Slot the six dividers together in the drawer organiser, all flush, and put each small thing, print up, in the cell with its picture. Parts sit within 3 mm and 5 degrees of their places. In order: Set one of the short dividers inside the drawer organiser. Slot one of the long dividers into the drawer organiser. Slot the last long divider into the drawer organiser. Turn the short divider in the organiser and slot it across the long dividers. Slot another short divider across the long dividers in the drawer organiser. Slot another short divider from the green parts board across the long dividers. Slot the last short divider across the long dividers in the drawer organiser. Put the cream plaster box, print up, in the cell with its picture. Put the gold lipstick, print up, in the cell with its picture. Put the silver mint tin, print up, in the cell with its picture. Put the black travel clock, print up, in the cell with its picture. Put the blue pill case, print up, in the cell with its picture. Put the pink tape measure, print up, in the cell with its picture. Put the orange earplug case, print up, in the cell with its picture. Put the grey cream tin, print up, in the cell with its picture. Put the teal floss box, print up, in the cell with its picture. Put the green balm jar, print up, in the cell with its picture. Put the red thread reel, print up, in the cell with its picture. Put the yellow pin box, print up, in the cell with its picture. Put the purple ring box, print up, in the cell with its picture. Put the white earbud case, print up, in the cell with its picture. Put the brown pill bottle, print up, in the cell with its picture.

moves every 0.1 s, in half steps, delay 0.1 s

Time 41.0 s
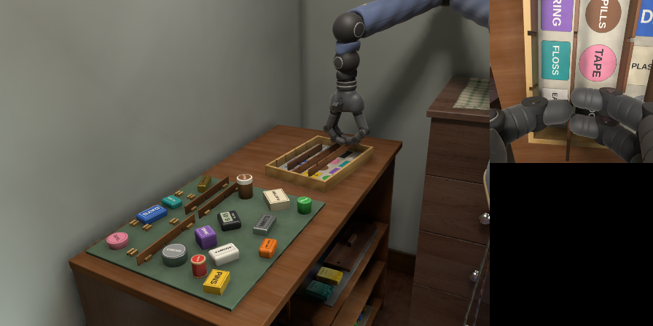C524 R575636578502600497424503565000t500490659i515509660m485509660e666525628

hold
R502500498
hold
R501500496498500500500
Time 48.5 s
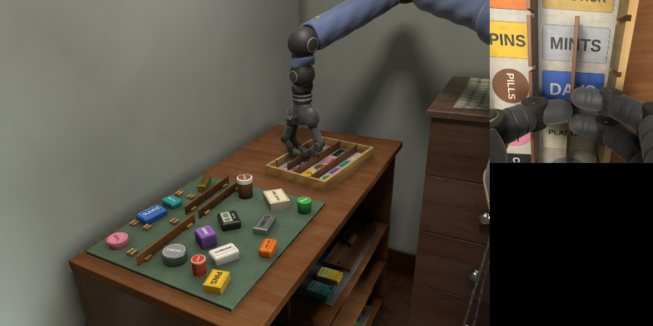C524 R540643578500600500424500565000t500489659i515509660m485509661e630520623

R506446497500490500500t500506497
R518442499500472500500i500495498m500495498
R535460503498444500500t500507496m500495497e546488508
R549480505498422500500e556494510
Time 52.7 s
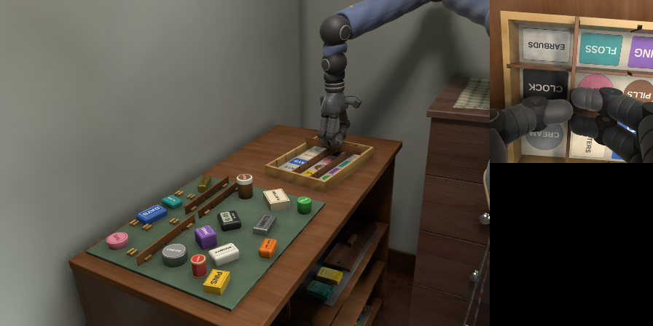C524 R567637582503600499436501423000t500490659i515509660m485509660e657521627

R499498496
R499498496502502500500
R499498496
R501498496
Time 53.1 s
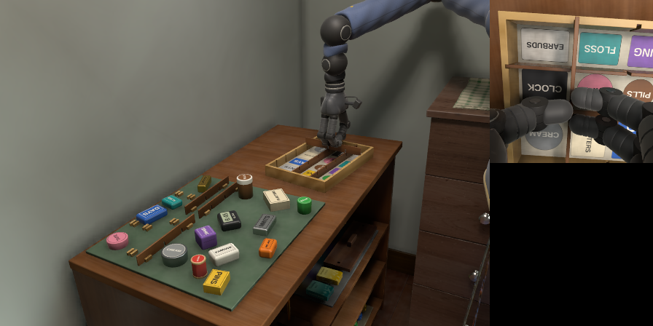C524 R567637582503600499435501424000t500490659i515509660m485509661e658521627

R504500497500498502500
hold
hold
hold
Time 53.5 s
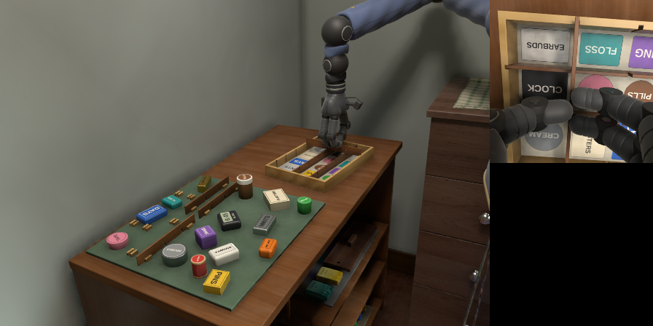C524 R567638582502600499435501424000t500490659i515509660m485509661e658522627

R499498496502500500500
R501504496
R501508496
R502508498
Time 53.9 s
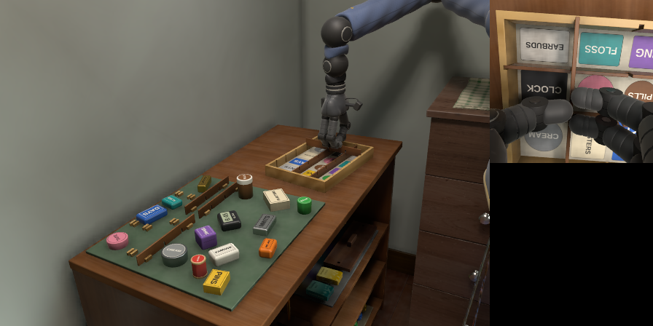C524 R567638582502600500435501424000t500490659i515509660m485509660e657522627

R502508498
R502508498
R502508498
R500508498e502502502
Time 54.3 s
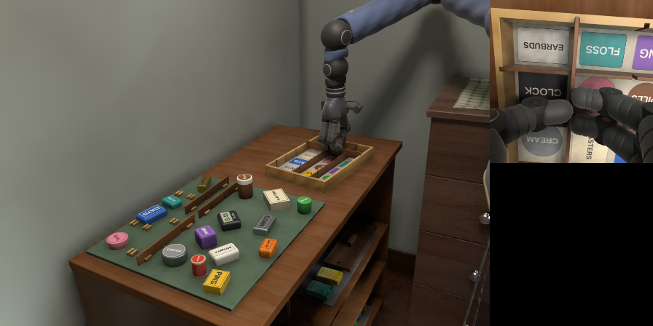C524 R567641582502600500435501424000t500490659i515509660m485509661e657523628

R500508498
R499508496
R501506496
R502500498
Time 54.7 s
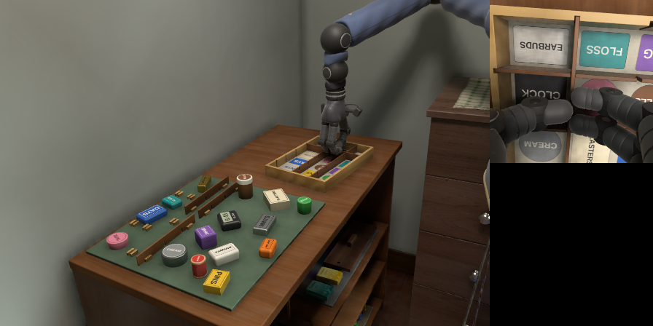C524 R567643582502600500435501424000t500490659i515509660m485509660e656523628

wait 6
Rt500508495i500494497m500494497
Rt500503498i500498499m500498499
Rt500499500i500501500m500501500
Rt500498500i500502500m500502500
Rt500496500i500504500m500504500
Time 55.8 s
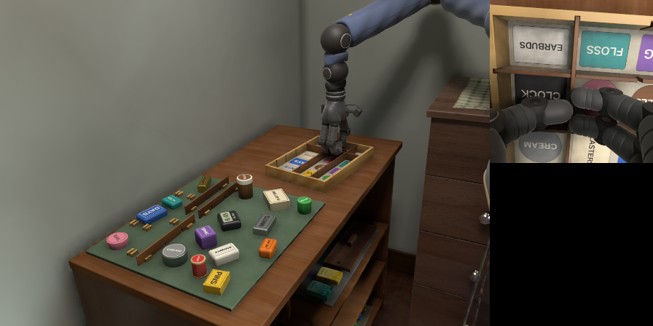C524 R567643582502600500435501424000t500490659i515509660m485509660e656523628

hold
Ri500502500
hold
R500496498
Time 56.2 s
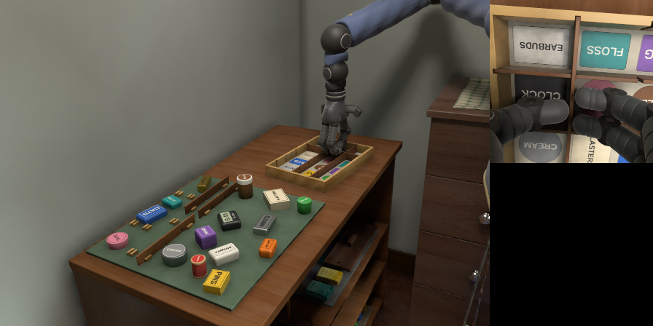C524 R567643582502600500435501424004t500486659i515513660m485513661e656523628

R497486496
R495474493500498500500
R477454479500488500500
R454438464500476500500
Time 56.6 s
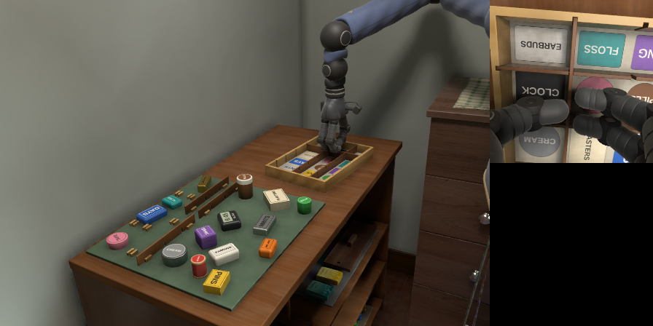C524 R567640581502600500436501423004t500486659i515513660m485513661e656522627

R423446442500462500500e412452480
R401466427500448500500e378448469
R385484415500440500500e357460460
R382494412498438502500e360470453
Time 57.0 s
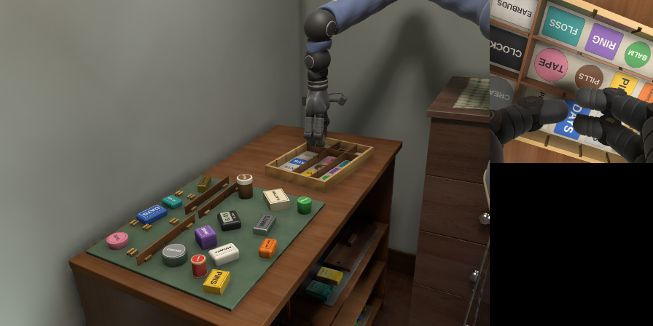C524 R549631569502600501464501407005t500486659i515513660m485513661e638512623

R380498410498436502500e361476445
R380498410498436502500e366480438
R376496407498434502500e367486430
R376496407498434502500e374488423
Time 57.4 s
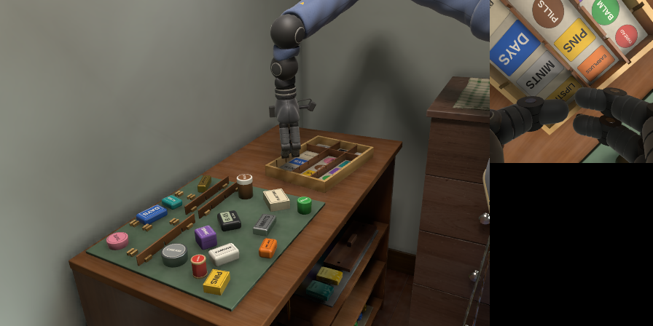C524 R523631550502600501510501401005t500486659i515513660m485513661e606505611

R378498406498434502500e381490418
R374498407498434502500e384492409
R376496409498436502500e392496406
R380498412498438502500e399500403
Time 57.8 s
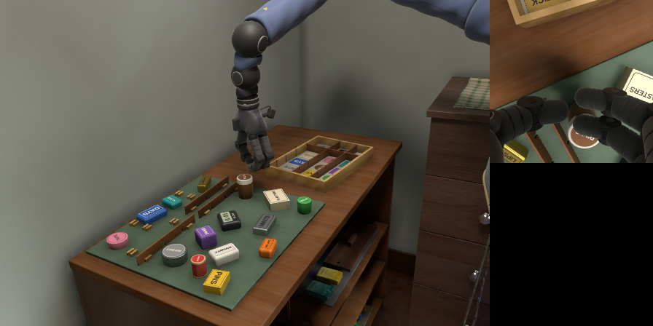C524 R496631531502600500555500417005t500486659i515513660m485513661e579502592

R396506424499444504500e415506413
R417518439499456504500e431514427
R448524461499472504500
R473522482500486502500
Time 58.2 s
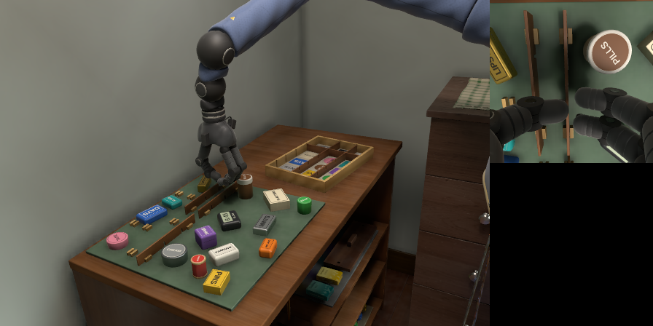C524 R475634516501600500582499443005t500486659i515513660m485513661e560502573

R491512495500494502500
hold
R502498500
hold
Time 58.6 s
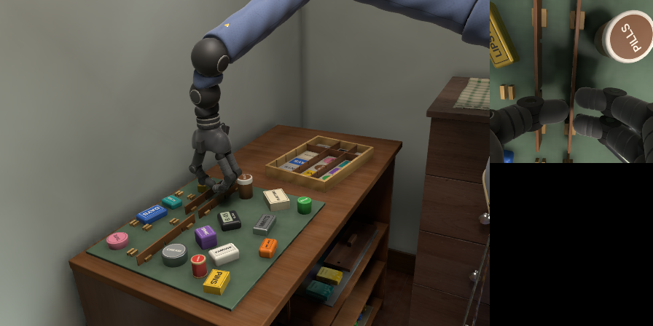C524 R473636514500600500585500447005t500486659i515513660m485513661e556504569

hold
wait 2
R502498500
hold
hold
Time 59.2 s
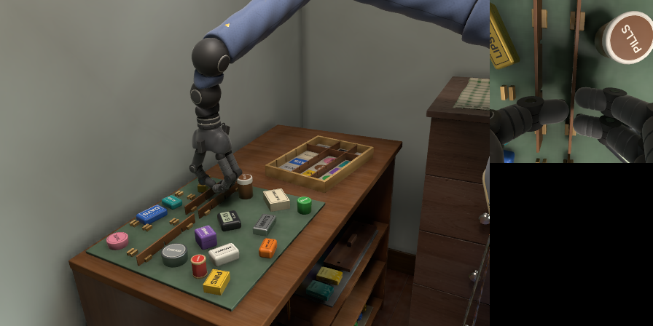C524 R473636515500600500584500446005t500486659i515513660m485513661e556504569

hold
R502506498
R504516497
R504524497
R504524497
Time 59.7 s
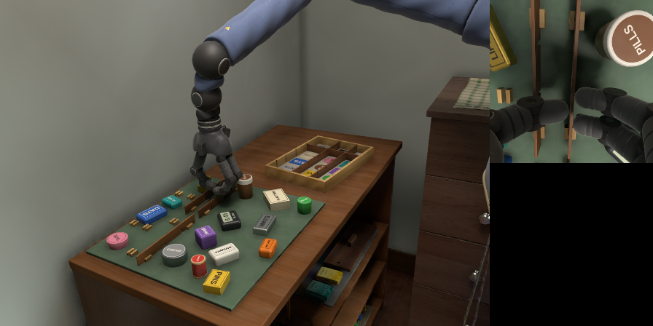C524 R474639515500600500584500446005t500486659i515513660m485513661e556505570

R504520497
R502512498
hold
hold
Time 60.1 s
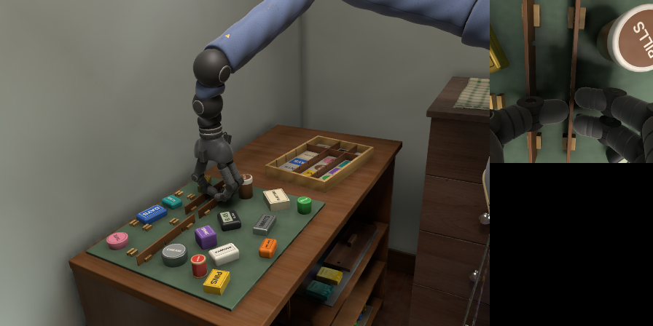C524 R474643515500600500584500446005t500486659i515513660m485513661e555509570

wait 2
Rt500505500i500495500m500495500
Rt500506500m500494500
Ri500495500
Rt500501499i500499499m500498499
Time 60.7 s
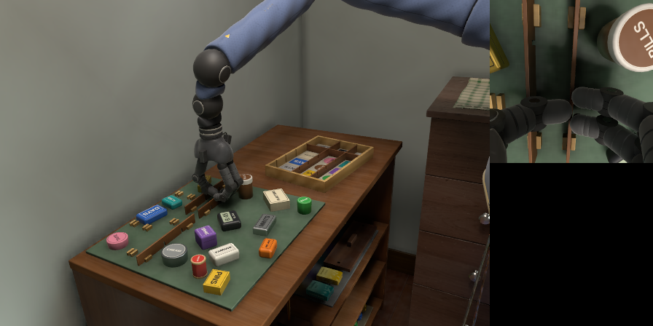C524 R474643515500600500584500446000t500490659i515509661m485509661e555509570

Rt500502497i500498498m500498498
R502492498
R502480498t500504498i500497499m500497498
R506454501500496502500t500505498
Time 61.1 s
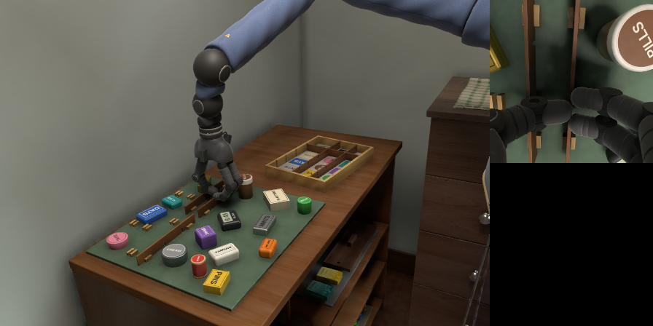C524 R474642515500600500584500446000t500489659i515509660m485509660e555508570

R515432506500492500500i500496498m500496498
R542422522500478500500t500506497e544442524
R570432540500462500500
R599452559500446500500t500506496i500494497m500495497
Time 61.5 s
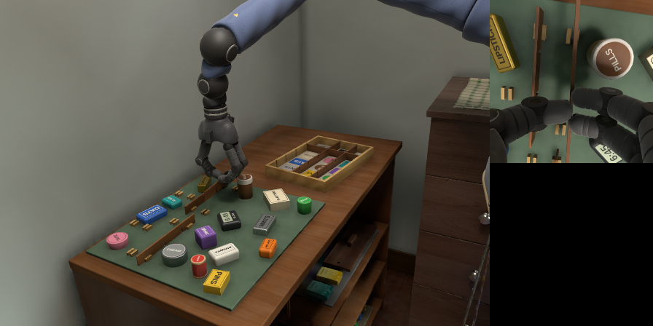C524 R480629518499600500590501456000t500490659i515509660m485509661e561500573

R615476568502436498500
R624492573502432498500t500507496m500494497e592468568
R624498573502430498500e596472565
R624498573502430498500t500508495i500493496m500493496e602478566
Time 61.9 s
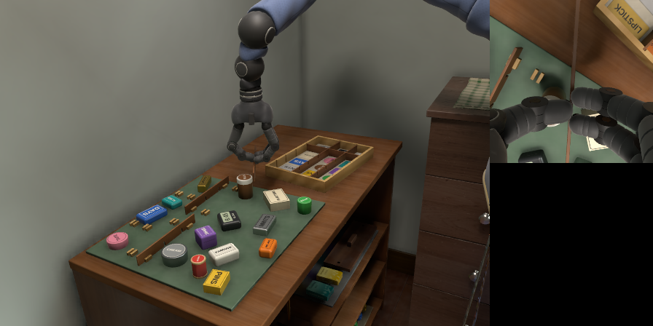C524 R504625533499600500600501501000t500490659i515509661m485509661e581490587

R624498573502432498500e606488564
R623502571502432498500e612496565
R623508571502432498500e616506564
R608526563502440500500e599520557
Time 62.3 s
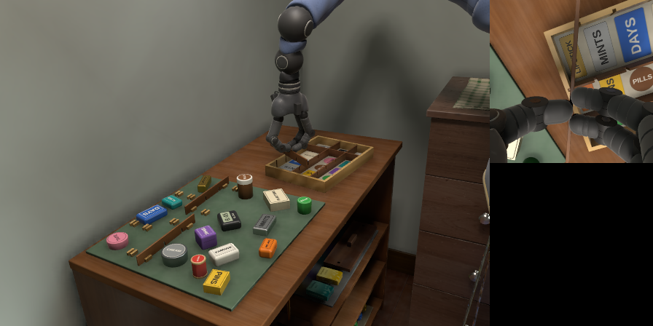C524 R530626548498600501587501550000t500490659i515509661m485509661e605486601

R590542554502450500500
R559540532502468498500t500509494i500492496m500492496e546540536
R528526514502484498500e519536522
R508512503e506522511
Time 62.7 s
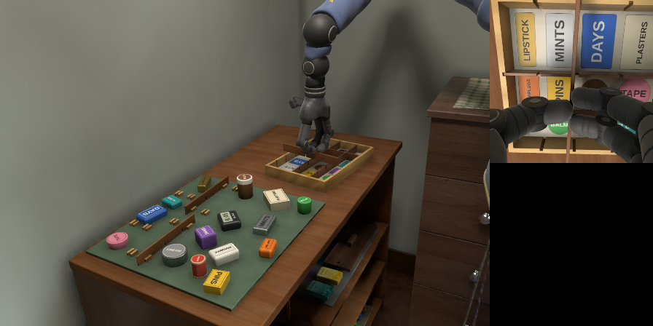C524 R546634558498600501567501574000t500490659i515509661m485509661e623491612

R502502500502498500500e503512506
R502496498
hold
hold
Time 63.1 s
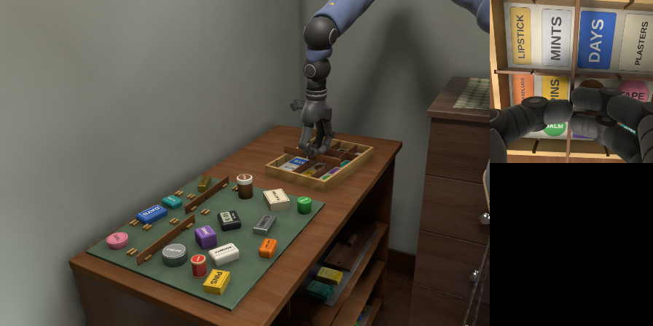C524 R547635559498600502566500575000t500490659i515509661m485509661e623494613

hold
hold
R499496496
hold
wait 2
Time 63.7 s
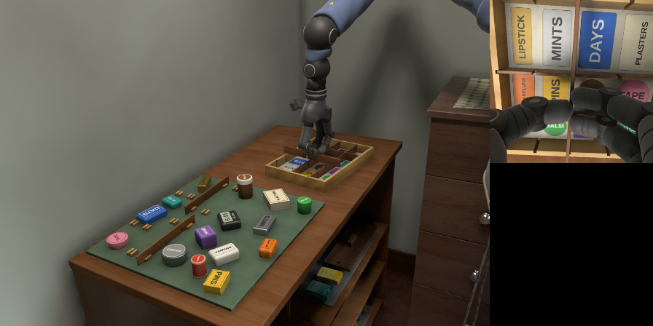C524 R547635558498600502566500575000t500490659i515509661m485509661e623494613

R504500497499500504500e516520514
R504502497497500507500e530534524
R506504499e525536523
R504502499500500502500e514534516
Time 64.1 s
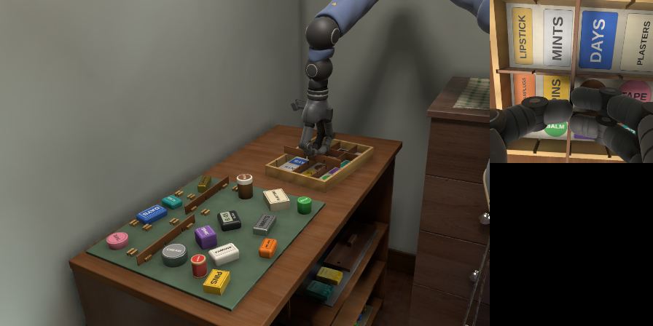C524 R547635558495600500566503575000t500490659i515509661m485509661e626496615

R501500496502498502500e508530513
R501500496e508528513
R502500498500498500500e510528513
R502498500e512528512
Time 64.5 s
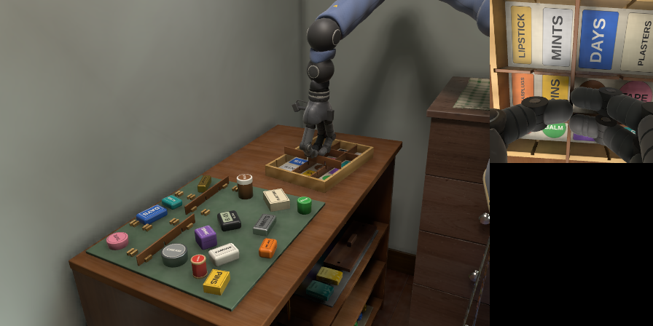C524 R547636558494600501565503576000t500490659i515509661m485509661e628502617

R504498499500498500500e512528512
R502498498e508526511
Re505526509
R499500494500502500500
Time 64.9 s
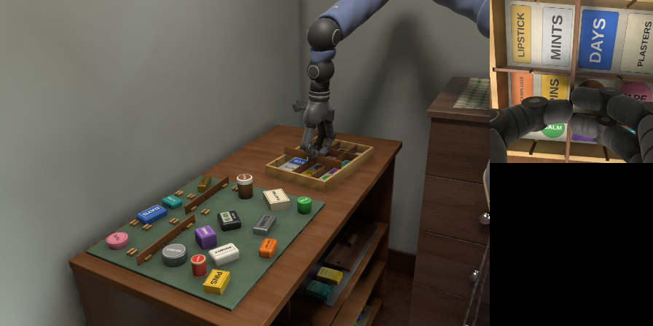C524 R548636559494600501564503577000t500490659i515509661m485509661e629507620

R501502494e503520506
R501500494500500498500
R504500497
R502500498500500498500
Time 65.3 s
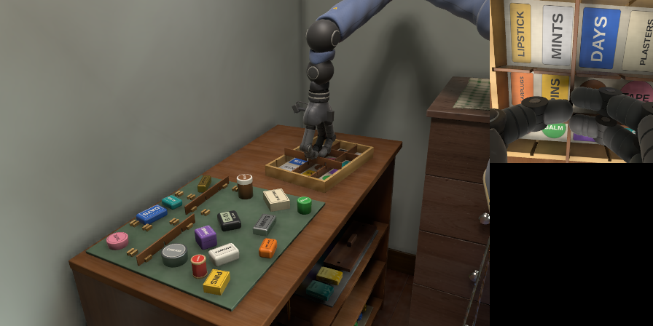C524 R547637558495600500565503576000t500490659i515509661m485509661e629510620

hold
R502498498
R502498500498502498500
hold
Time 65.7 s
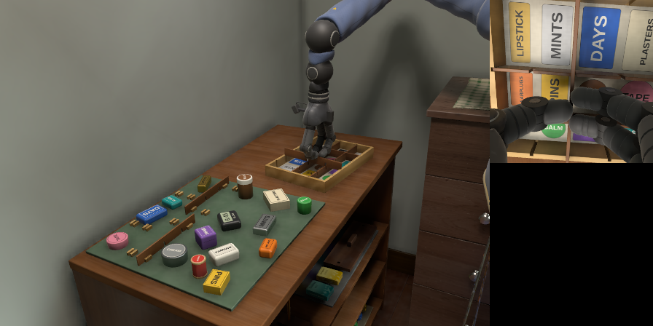C524 R548637558496600500565503576000t500490659i515509661m485509661e629510620

hold
R502498498500502500500
R502498498500500500500
R501498496500498500500
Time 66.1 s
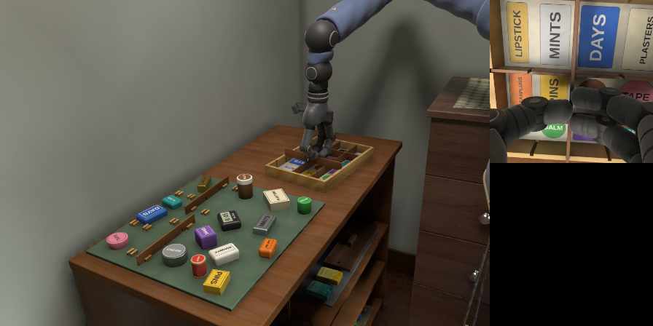C524 R548637559497600499566503575000t500490659i515509661m485509661e629510620

hold
R499498496500498500500
R500498498500498498500
R500498498500500498500
